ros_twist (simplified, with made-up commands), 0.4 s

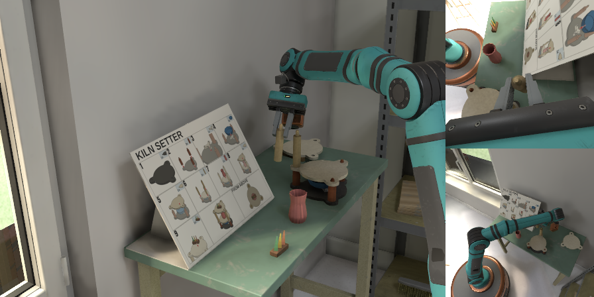R 747 123 194, -46 47 -76, 65 76 8, 22. Camera -683 848 789, 87 -33 -37, -37 -93 -3

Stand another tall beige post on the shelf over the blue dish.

twist: {linear: {x: -0.179, y: -0.145, z: 0.068}, angular: {x: -0.07, y: 0.06, z: 0.03}}
gripper: {position: 0.000}
